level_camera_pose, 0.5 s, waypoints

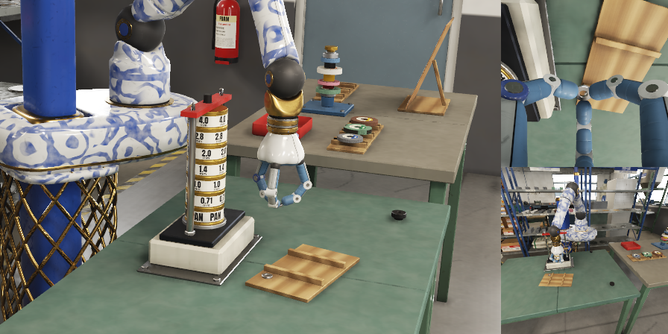R 77 523 1551, 0 100 -1, 68 -1 -73, 15, tips 0 -17 132, 12 7 132, -14 7 132. Base. Camera 1384, 1 28 96, 100 -4 0
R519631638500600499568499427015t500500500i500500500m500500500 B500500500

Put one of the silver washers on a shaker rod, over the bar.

R511602646499600500573500432000t500502498i498499499m503498498
